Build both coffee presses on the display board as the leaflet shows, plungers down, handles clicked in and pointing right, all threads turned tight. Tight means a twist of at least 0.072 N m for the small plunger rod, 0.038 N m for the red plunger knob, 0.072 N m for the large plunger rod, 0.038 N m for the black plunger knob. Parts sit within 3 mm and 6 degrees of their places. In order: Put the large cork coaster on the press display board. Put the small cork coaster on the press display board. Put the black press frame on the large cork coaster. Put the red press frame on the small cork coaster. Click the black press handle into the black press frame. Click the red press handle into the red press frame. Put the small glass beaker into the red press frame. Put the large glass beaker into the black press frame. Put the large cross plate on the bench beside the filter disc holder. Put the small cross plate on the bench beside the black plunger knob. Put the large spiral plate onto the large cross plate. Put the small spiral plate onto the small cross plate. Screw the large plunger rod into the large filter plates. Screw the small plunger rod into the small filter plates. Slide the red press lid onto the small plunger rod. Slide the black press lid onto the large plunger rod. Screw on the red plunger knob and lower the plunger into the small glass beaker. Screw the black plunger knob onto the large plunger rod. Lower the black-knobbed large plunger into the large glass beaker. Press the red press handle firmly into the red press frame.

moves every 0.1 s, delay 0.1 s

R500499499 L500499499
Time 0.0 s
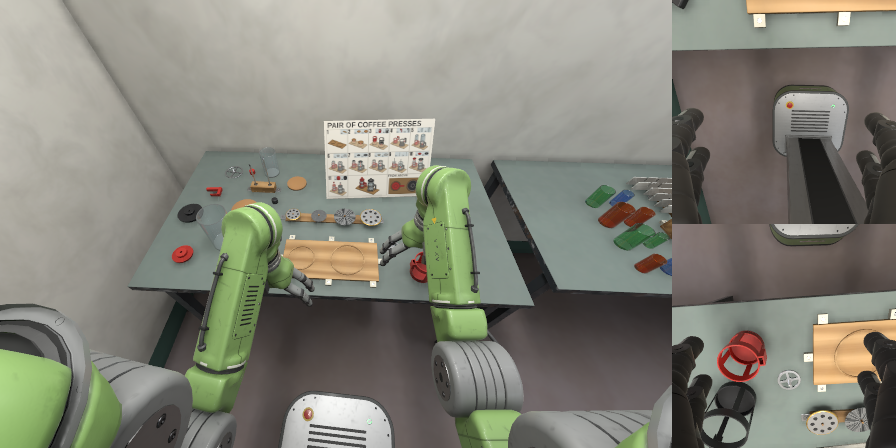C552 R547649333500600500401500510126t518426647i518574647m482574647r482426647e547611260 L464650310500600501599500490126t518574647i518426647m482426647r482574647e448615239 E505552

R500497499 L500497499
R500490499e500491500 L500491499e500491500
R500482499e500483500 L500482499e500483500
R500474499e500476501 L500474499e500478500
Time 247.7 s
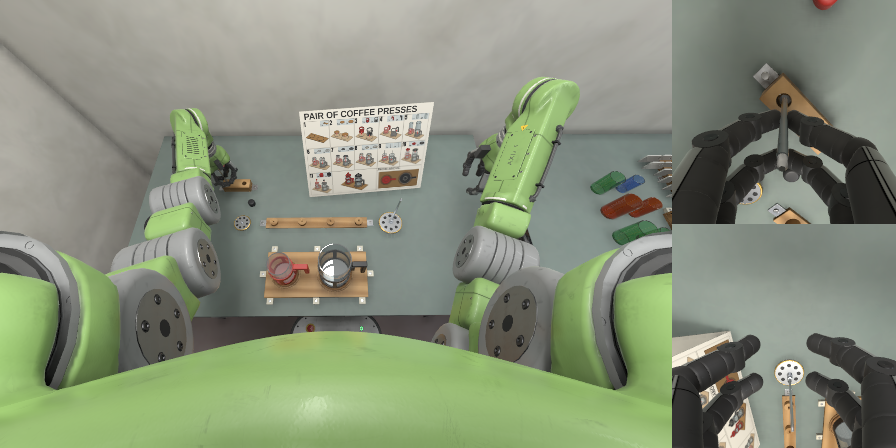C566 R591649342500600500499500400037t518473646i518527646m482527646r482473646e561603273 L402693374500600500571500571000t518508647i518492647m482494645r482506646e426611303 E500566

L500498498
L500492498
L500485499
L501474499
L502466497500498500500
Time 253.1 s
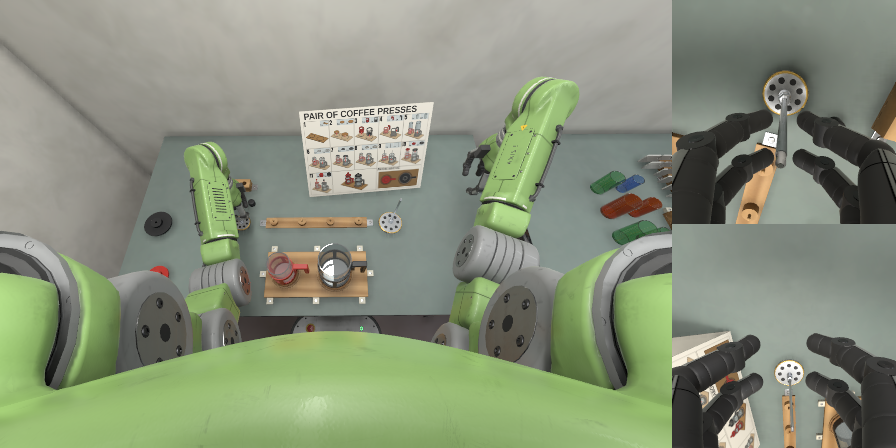C566 R591649342500600500499500400037t518473646i518527646m482527646r482473646e561603273 L419691342499600498474502597020t518518646i518482647m482483646r482517646e440632269 E500566

hold
Lr500501500
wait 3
L500498499
L500492499
L500484499t500503501i500497500m500496500r500503500
L499470499t500509501i500491500m500491500r500509500
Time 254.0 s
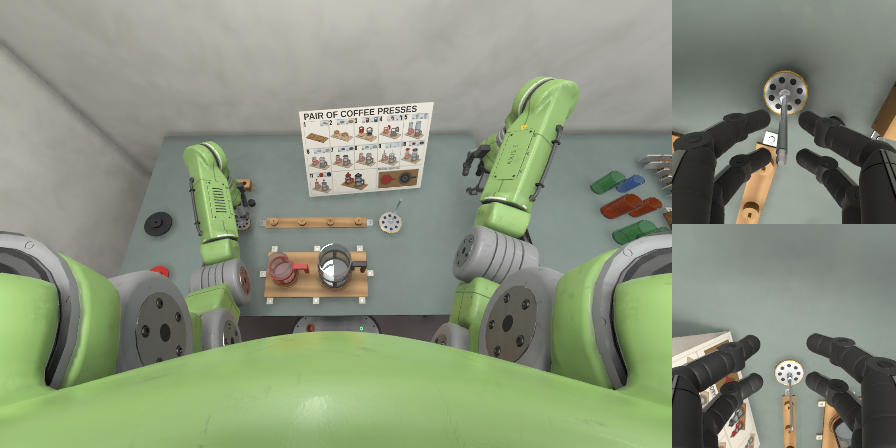C566 R591649342500600500499500400037t518473646i518527646m482527646r482473646e561603273 L419690342499600498474502597022t518519646i518481647m482482647r482519647e440632269 E500566

L500460499t500514500i500486500m500486500r500514500
L500458499501500500500t500517500i500483500m500483500r500517500
L500463499502500499500t500517500i500482500m500482500r500518500
L500478499t500517500i500482500m500481500r500518500
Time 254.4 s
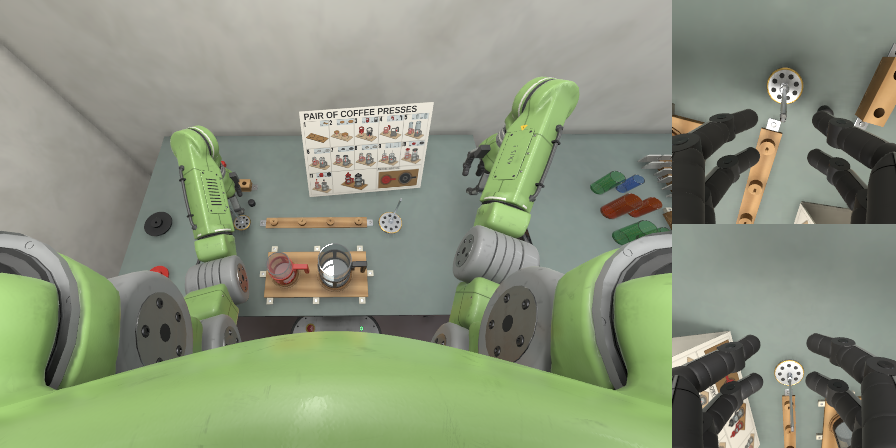C566 R591649342500600500499500400037t518473646i518527646m482527646r482473646e561603273 L419676342499600499474501597049t518533647i518468647m482468647r482532647e440628270 E500566

L500491499r500513500
hold
hold
Lt500501500
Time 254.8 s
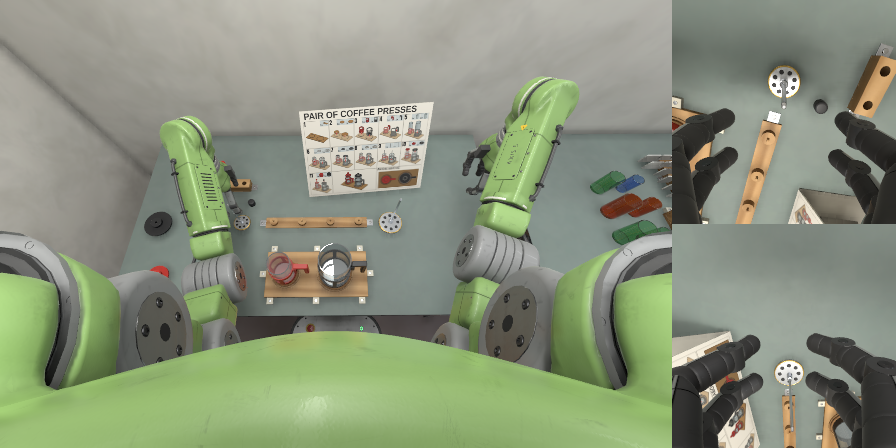C566 R591649342500600500499500400037t518473646i518527646m482527646r482473646e561603273 L419670342500600500474500597083t518549647i518451647m482450647r482549647e440627270 E500566

hold
hold
hold
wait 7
B498502500
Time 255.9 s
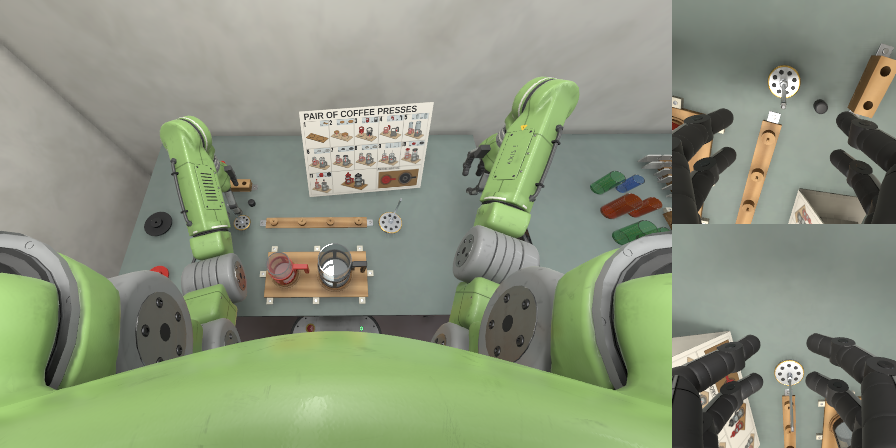C566 R591649342500600500499500400037t518473646i518527646m482527646r482473646e561603273 L419670342500600500474500597084t518550647i518450647m482450647r482550647e440626270 E500566

B492506500
B484513500
B474519500
B466526500
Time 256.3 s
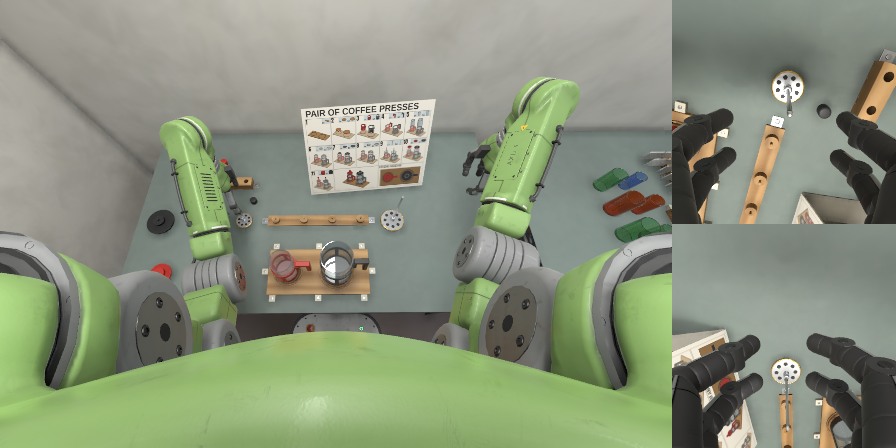C567 R590649341499600500499500400037t518473646i518527646m482527646r482473646e560603272 L419670341499600500474500597084t518550647i518450647m482450647r482550647e439626269 E500566

B458531501
B453536501
B448539500
B445542500
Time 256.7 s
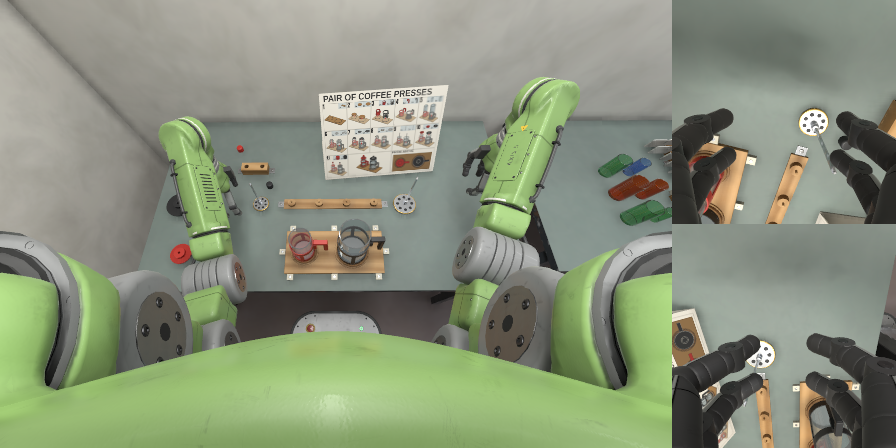C566 R591648342500600500499500400037t518473646i518527646m482527646r482473646e562603275 L419670342500600500474500597084t518550647i518450647m482450647r482550647e442627272 E500566

B444543500
B444542500
B445541500
B448539501
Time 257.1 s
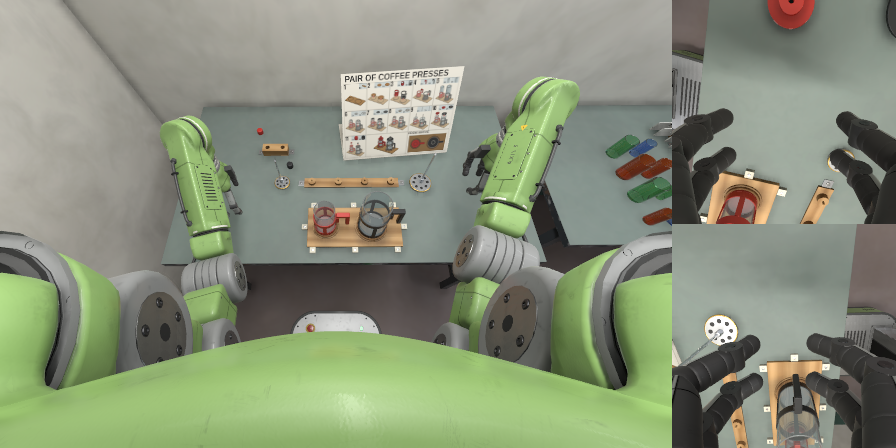C566 R591649342500600500499500400037t518473646i518527646m482527646r482473646e563603276 L419670342500600500474500597084t518550647i518450647m482450647r482550647e442627273 E500566

B453536501
B459532500
B465527500
B473521500
